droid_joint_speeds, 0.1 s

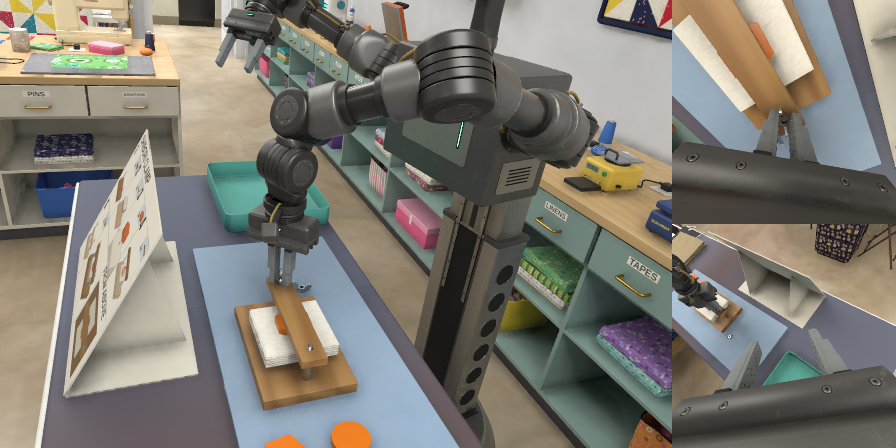R joints 126 59 -83 127 -72 9 -46, 501 -253 380, 58 40 -71, 57 -82 0, 61. L joints 113 12 -127 89 -59 23 21, 574 150 107, 0 1 -100, 58 -81 0, 14. Torso joints 772. Base. Camera 929 819 628, -50 -73 -47, -85 52 10

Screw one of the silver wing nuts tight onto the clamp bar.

[0.01, -0.01, 0.00, -0.01, -0.01, 0.01, 0.00, 0.45, -0.01, 0.01, 0.04, -0.02, -0.04, 0.00, -2.27, 1.00, -0.005, 0.000, 0.000, 0.00]
